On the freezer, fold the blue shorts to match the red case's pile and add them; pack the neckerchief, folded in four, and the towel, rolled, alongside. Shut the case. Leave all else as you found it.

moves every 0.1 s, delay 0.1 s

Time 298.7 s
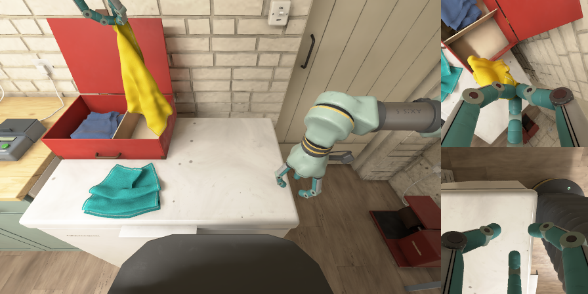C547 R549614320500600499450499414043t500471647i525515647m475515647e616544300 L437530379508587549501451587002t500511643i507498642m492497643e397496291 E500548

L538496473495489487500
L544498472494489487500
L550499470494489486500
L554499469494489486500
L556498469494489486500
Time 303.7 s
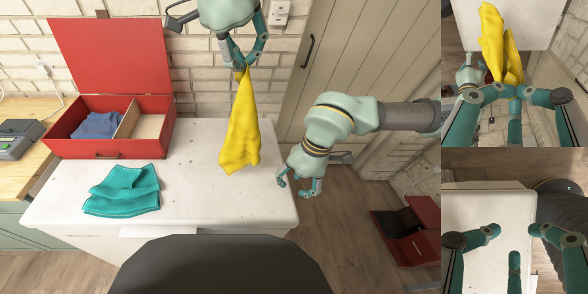C547 R549614320500600499450499414043t500471647i525515647m475515647e616545300 L509540345534591525443498582001t500510643i507498642m492496643e424492303 E500548

hold
hold
hold
hold
hold
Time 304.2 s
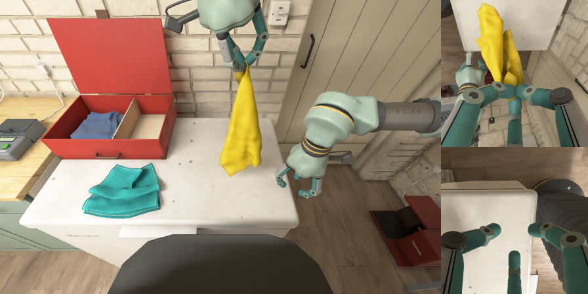C547 R549614320500600499450499414043t500471647i525515647m475515647e616545300 L509540345534591525443498582001t500510643i507498642m492496643e424492303 E500548

hold
hold
hold
hold
hold
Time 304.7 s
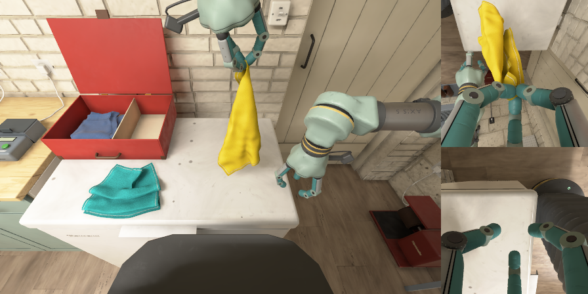C547 R549614320500600499450499414043t500471647i525515647m475515647e616545300 L509540345534591525443498582001t500510643i507498642m492496643e424492303 E500548

hold
hold
hold
hold
hold
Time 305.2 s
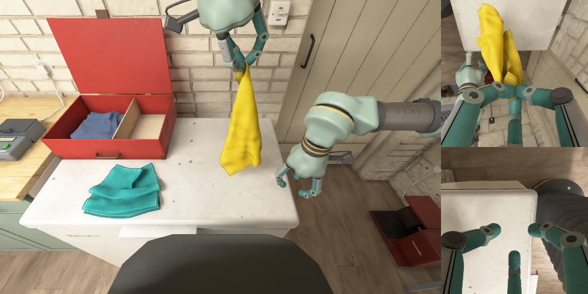C547 R549614320500600499450499414043t500471647i525515647m475515647e616545300 L509540345534591525443498582001t500510643i507498642m492496643e424492303 E500548

hold
hold
hold
hold
hold
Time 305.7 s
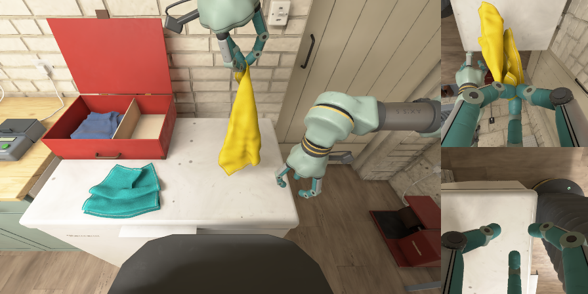C547 R549614320500600499450499414043t500471647i525515647m475515647e616545300 L509540345534591525443498582001t500510643i507498642m492496643e424492303 E500548

hold
hold
hold
hold
hold
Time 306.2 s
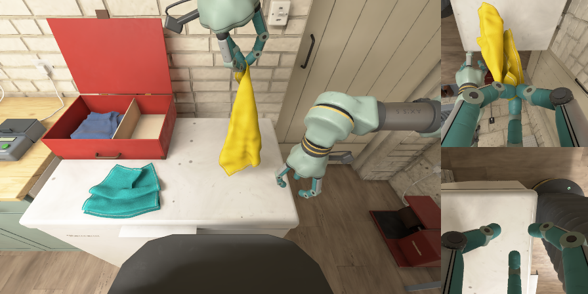C547 R549614320500600499450499414043t500471647i525515647m475515647e616545300 L509540345534591525443498582001t500510643i507498642m492496643e424492303 E500548

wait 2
R501497500500500502500 L498498499501502501500
R504494503499501506500t500499500i501501500m499501500 L498498499502505502500
R508491506499503511500 L497498499503508503500
R510489508498504515500t500498500i502501500m498501500 L497498498504511504500
R512488509497505518500 L497498498504514505500
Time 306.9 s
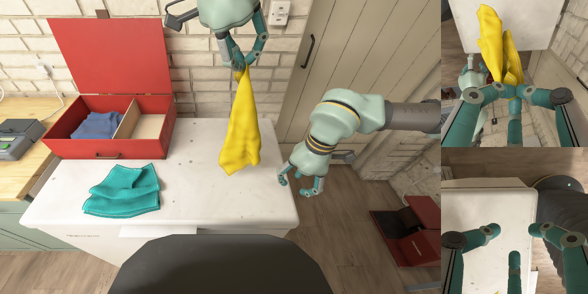C547 R550613321494600499449496414044t500470647i526515647m474515647e619545297 L509540345533591525447496584002t500510643i507498642m492496643e424492303 E500548

R512488510496505519500t500498500i502501500m498501500 L496498498505516505500
R511488512496505520500 L496499499505517505500
R510488513497505521500t500497500i502501500m498501500 L495499499505517505500
R509488513497505521500 L495498499506516506500
R508489512497505521500i502501500m498501500 L495498499506516506500
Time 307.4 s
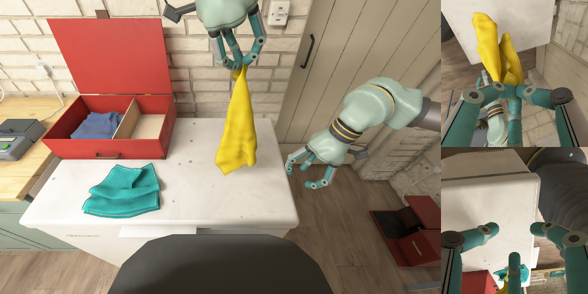C547 R554608326468594495447477419049t500467647i528516647m472516647e628549285 L507540345532592524467487593001t500510643i507498642m492496643e424492303 E500548

R506490512497505521500t500499500 L495498498506517506500
R505492513497505521500t500498499i502501499m498501499 L496498498505517506500
R503493513496505521500 L495498499505517505500
R502494514495505521500t500498500i502501500m498501500 L495498499505516505500
R501494514493505520500m498501500 L495498499506516505500
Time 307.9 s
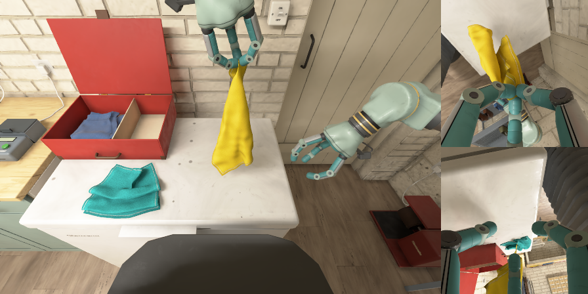C547 R556605332441580494451458424054t500464646i530518646m470517647e632554278 L506539345530592524491478597001t500510643i507498642m492496643e424492303 E500548

R500495514492505520500t500498500i502501500m498501500 L495498499506517506500
R499494514492505520500e495510508 L496498498506517506500
R498495514492504520500t500498500i502501500m498501500e494513508 L496498498506517506500
R496495514492504520500e492514511 L496498498505517506500
R495496514492504520500t500498500i502501500m498501500 L495498499505517506500
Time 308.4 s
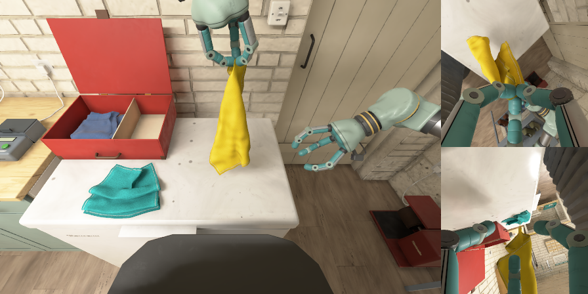C547 R556602338420559491462437433060t500462646i533519646m467519647e631559279 L505539345528593524516470594001t500510643i507498642m492496643e423492302 E500548

R494497514492504520500 L495498499505516506500
R493497515492504519500t500498500i502501500m498501500 L495498499506516505500
R493498514492504519500 L496498498506516505500
R492498513493504517500 L496498498505515505500
R492499510494504515500 L497498498504513504500
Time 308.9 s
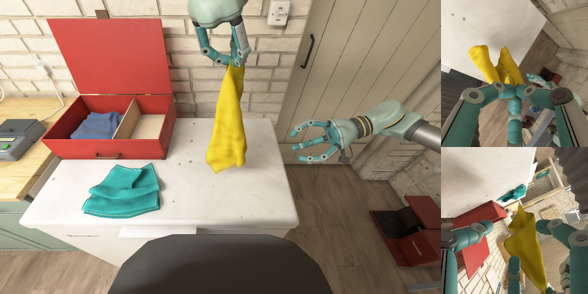C547 R554601344406533490478421443064t500460647i535520647m465520647e628567283 L503539345527593525540466585001t500510643i507498642m492496643e423492302 E500548

R493499508495503511500 L497498498503510503500
R495499504497502507500 L498499498502506502500
hold
L498499499
hold
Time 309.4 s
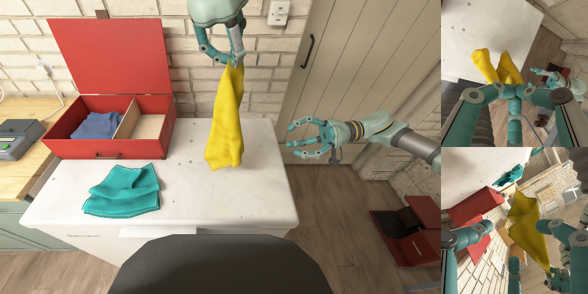C547 R552600348402518492489415449065t500459647i535520647m465520647e625572285 L503539345526593525553465577001t500510643i507498642m492496643e423491301 E500548

hold
hold
hold
hold
R498498498
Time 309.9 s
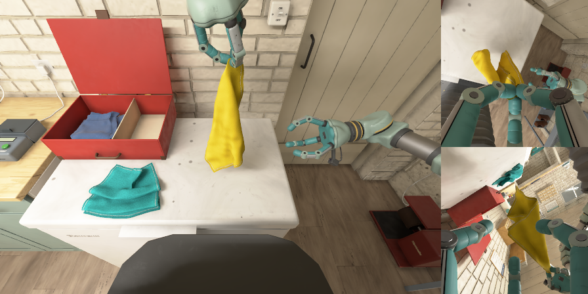C547 R551600348402518492489415449065t500459647i535520647m465520647e625572285 L502539345526593525553465577001t500510643i507498642m492496643e423491301 E500548

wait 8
L499499498501503500500
L499499498502506501500
L498499498503511502500
L498499499503515503500
L498499499503518504500
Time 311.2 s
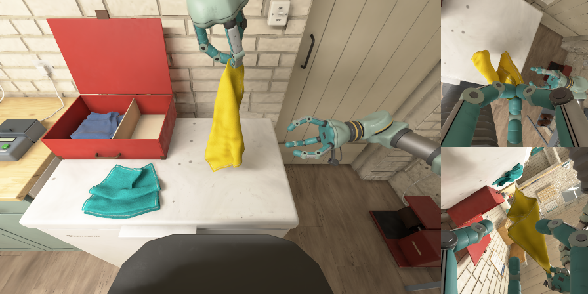C547 R551600348402518492489415449065t500459647i535520647m465520647e625572285 L503539345526593525557464574001t500510643i507498642m492496643e423492302 E500548

L499499499504519504500
L499498499504520504500
L499498499504520504500
L498498499504521504500
L498499498505521504500
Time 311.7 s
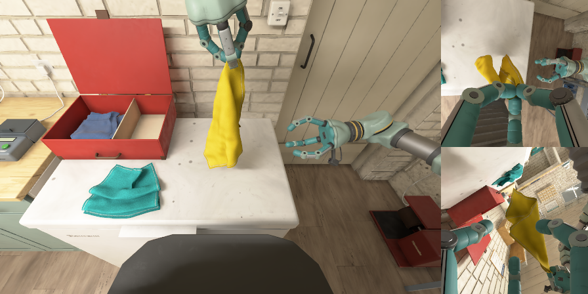C547 R551600348402518492489415449065t500459647i535520647m465520647e625572285 L503539345527593523577465554001t500510643i507499642m492496643e422493302 E500548

L499499498505521504500
L499499498505521504500
L499499499504520504500
L499499499504520504500
L499499499504520504500
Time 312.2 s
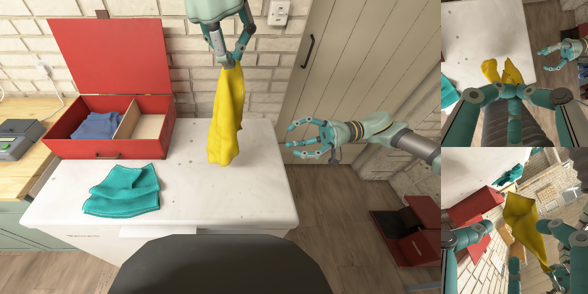C547 R551600348402518492489415449065t500459647i535520647m465520647e625572285 L502539345528594521591467526001t500510643i507499642m492496642e422494303 E500548

L499499498504521504500
L498498498504521504500
L498498498505521504500i477510483
L498498499505521504500
L499499499505521504500
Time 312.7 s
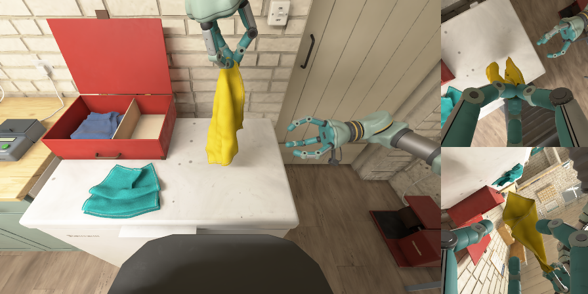C547 R551600348402518492489415449065t500459647i535520647m465520647e625572285 L502539345528594518596472496001t500510643i507499642m492496642e423494304 E500548

L499499499504520504500
L499499499504520504500
L499499499504520504500
L499499498504521504500
L499499498504520504500
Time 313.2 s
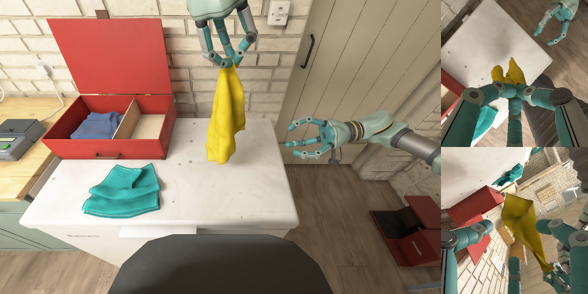C547 R551600348402518492489415449065t500459647i535520647m465520647e625572285 L502539345528595516592479467001t500510643i507499642m492496642e424495305 E500548

L499499498504518504500
L499499499504515503500
L499499499503512503500
hold
hold
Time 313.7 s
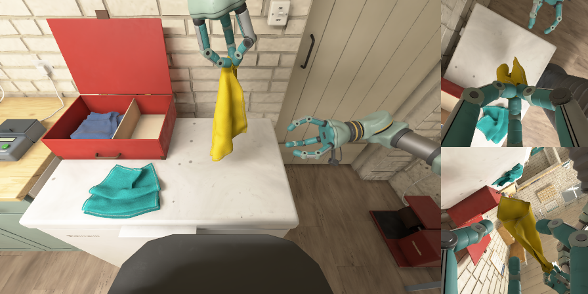C547 R551600348402518492489415449065t500459647i535520647m465520647e625572285 L503539345526596514582486444001t500510643i507499642m492496642e425495305 E500548

L498498498
hold
hold
hold
hold
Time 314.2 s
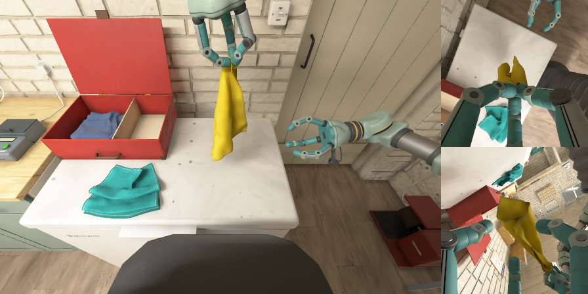C547 R551600348402518492489415449065t500459647i535520647m465520647e625572285 L502539345526596514580487442001t500510643i508499642m493496642e425495305 E500548

hold
hold
hold
hold
hold
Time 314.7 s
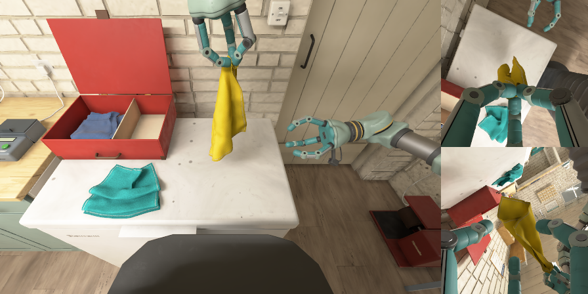C547 R551600348402518492489415449065t500459647i535520647m465520647e625572285 L502539345526596514580487442001t500510643i508499642m493496642e425495305 E500548

hold
hold
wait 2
R493494503500498500500
R487490508500496501500
R479484513500494501500
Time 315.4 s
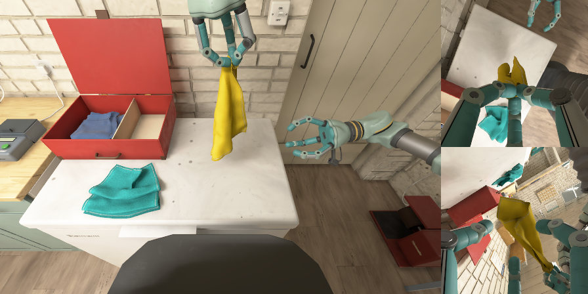C547 R551600348402518492489415449065t500459647i535520647m465520647e625572286 L502539345526596514581487442001t500510643i508499642m493496642e425495305 E500548

R473481515500492501500t500501500i499500500m501500500
R467479515500490501500t500504499i495497499m505497499
R464479514500489501500t500501500i499500500m501500500
R463481511500489501500t500504499i495497499m505497499
R462484508500489501500t500500501i500500501m500500501
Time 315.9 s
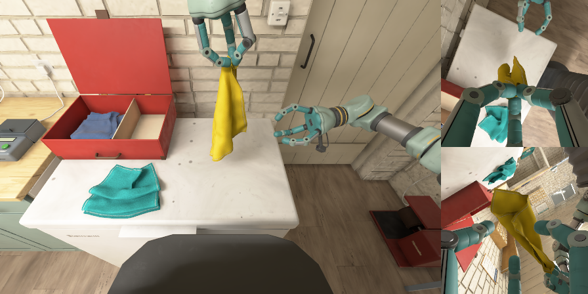C547 R541594353403516480497414448060t500462646i532519646m467519646e615571297 L502539345526596514581487442001t500510643i508499642m493496642e425495305 E500548

R462488505500489501500i501500500
R461491502499489501500i500500501m500500501
R462494499500492501500t500501500
R462497495500494501500i499500500
R464500490t500505499i495497499m506497499
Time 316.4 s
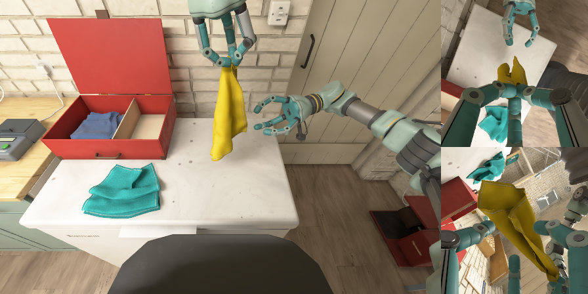C547 R526589356407514465506414449059t500462647i532518647m468518647e601570309 L503539345526596514581487442001t500510643i508499642m493496642e426495305 E500548

R466502485t500501500i499499500m501499500
R471503484t500504499i495497499m505497499
R478503485t500500501i501501500m499501500
R486501490t500500501
Rt500499500
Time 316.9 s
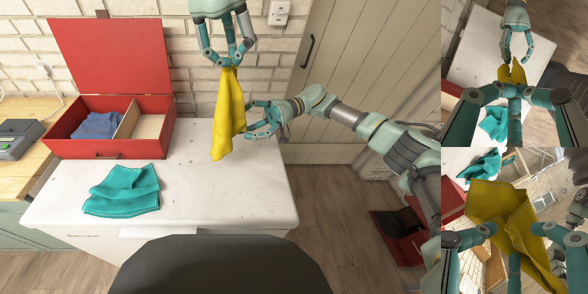C547 R513590351408514463508414449050t500466646i528516646m472516646e599573310 L503539345526596514580487442001t500510643i508499642m493496642e426495305 E500548

R497500497
Rm499500500
hold
hold
hold
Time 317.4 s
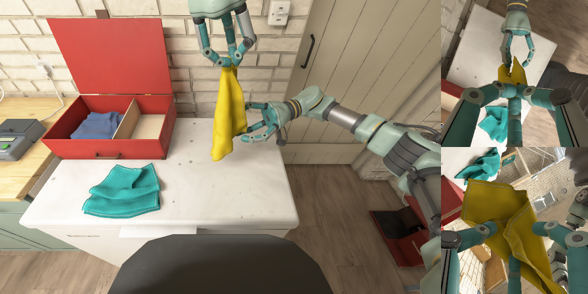C547 R511591350408514463508414449054t500465646i530518646m470517646e599573310 L503539345526596514580487442001t500510643i508499642m493496642e426495305 E500548

hold
Ri499499500m501499500
Rt500507498i491494497m510494497
Rt500503500i498498500m503499500
Rt500506499i492496498m508496498
Rt500514496i483490493m517490493
Rt500502500i497499500m503498500
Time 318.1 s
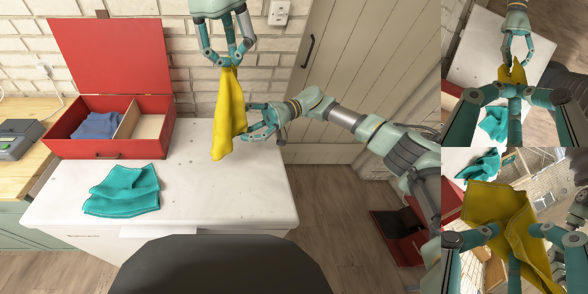C547 R511591350408514463508414449043t500469646i525514645m475515646e599573310 L503539345526596514580487442001t500510643i508499642m493496642e426495305 E500548

Rt500507498i492495497m509495497
Rt500496502i505503503m495503503
Rt500505499i494497499m506497498
Rt500499503i504502504m495502504
Rt500500502m496502503
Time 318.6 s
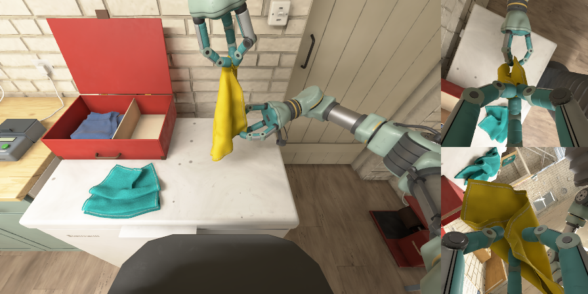C547 R511591350408514463508414449026t500476645i517510644m484510644e599573310 L503539345526596514580487442001t500510643i508499642m493496642e426495305 E500548

Rt500503499i497498499m503498499
Rt500500501i502501501m498501501
Rm498501501
Rt500502502i500500502m499501502
Rt500502499i497498499m503498499
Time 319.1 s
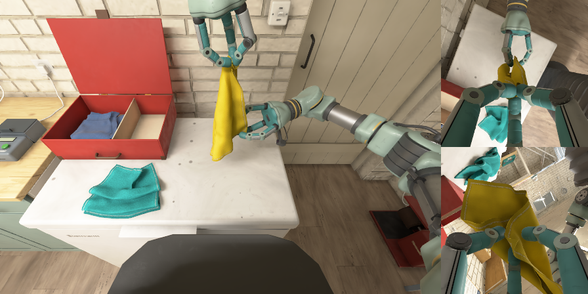C547 R511591350408514463508414449027t500477646i518510646m482510646e599573310 L503539345526596514580487442001t500510643i508499642m493496642e426495305 E500548

Rt500511495i486492493m514492493
Rt500504499i497498499m503498499
Rt500508497i492495496m508496496
Rt500499503i503502504m497502504
Rt500501500i498499500m502499500
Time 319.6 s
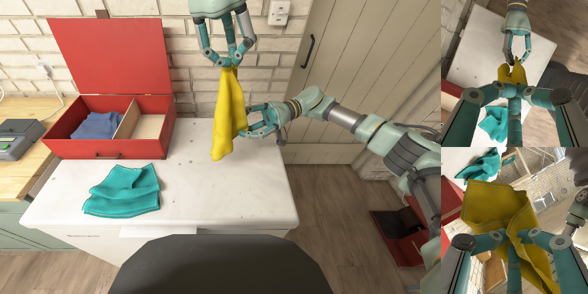C547 R511591350408514463508414449008t500486644i510505643m490506643e599573310 L503539345526596514580487442001t500510643i508499642m493496642e426495305 E500548

Rt500510495i487493493m513493493
Rt500501500i499499500m501499500
Rt500507497i492495496m508495496
Rt500513493i483491488m517491488
Rt500520488i475487480m524487480
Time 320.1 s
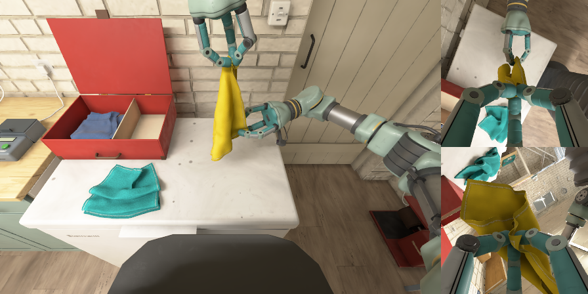C547 R511591350408514463508414449002t500490643i508503643m492504643e599573310 L503539345526596514580487442001t500510643i508499642m493496642e426495305 E500548

Rm524487480
Rm524488481
Ri476486480
hold
hold
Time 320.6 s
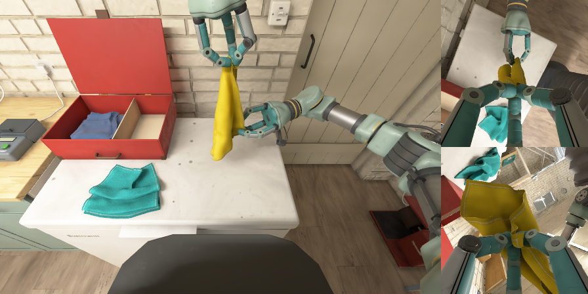C547 R511591350408514463508414449000t500492643i507504643m493503643e599573310 L503539345526596514580487442001t500510643i508499642m493496642e426495305 E500548

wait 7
R499498499500501498500 L496500499499498499500
R500497499501501497500 L493500500499494499500
R501495500502502495500 L488502502498489499500
R502495501503502494500 L485502503497485499500
R502494501503503492500 L482503503496482498500
R503494502503503491500 L481504504495480498500
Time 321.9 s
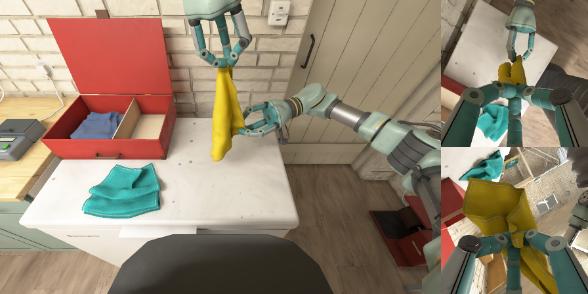C547 R512590350408518465503415448000t500492643i507504643m493503643e600571310 L500540346525596514586485451001t500510643i507499642m492496642e423495304 E500548

R503493502503503491500 L481505504495479498500e490502498
R503493502503503491500 L481505504495479498500
R503493502503503491500 L481505504495479498500
R503493502504503491500 L482505504495479498500
R503493502504503491500e502481502 L483506505495479498500
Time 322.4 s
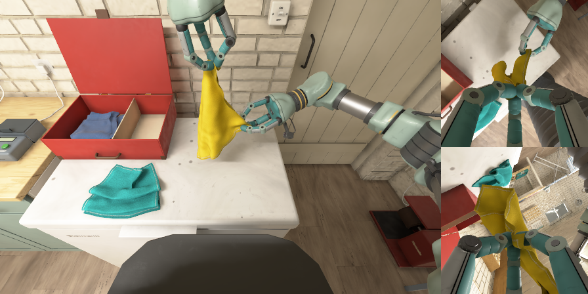C547 R514588352410531470490417444000t500492643i507504643m493503643e603565309 L492542348524596515596479479001t500510643i507499642m492496642e418495303 E500548

R503493502504503491500 L484507505495478498500
R503494502503503490500 L485507505495478498500
R503494502503503490500 L486507505495479498500
R503493502503503491500 L486507505495479498500
R503493503504503491500 L487507505495479499500
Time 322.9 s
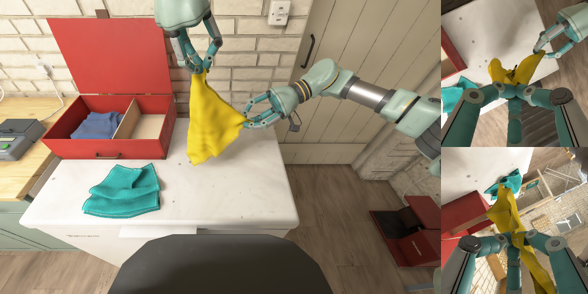C547 R515587354414544475477422441000t500492643i507504643m493503642e605558309 L486545350522596514597476510001t500510643i507498642m492496643e415497303 E500548

R503493503504503491500 L488508505495478499500
R503493503504503490500 L490508505496478499500
R503493503503503490500 L490509505496478499500
R503493503503504490500 L490510505497479499500
R503492503503504490500t500518488 L490511505497479499500
